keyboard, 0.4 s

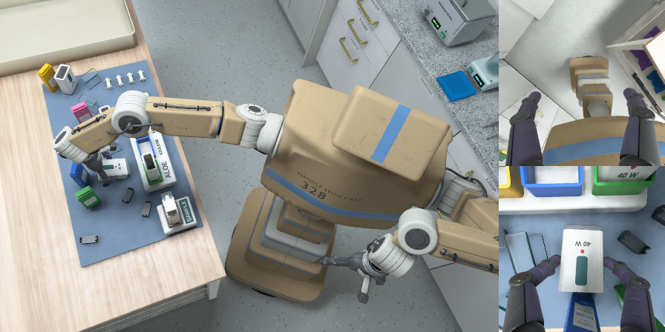R -351 1211 497, 25 97 8, 29 0 -96, 63, tips 0 -40 146, 0 40 146. L 354 959 133, 0 100 0, -95 0 32, 126, tips 0 75 146, 0 -74 147. Base. Camera 1269, 9 91 40, 100 -10 0

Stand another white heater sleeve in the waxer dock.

R> r7 x20 thumb 0 21 -5 index 0 -31 -9
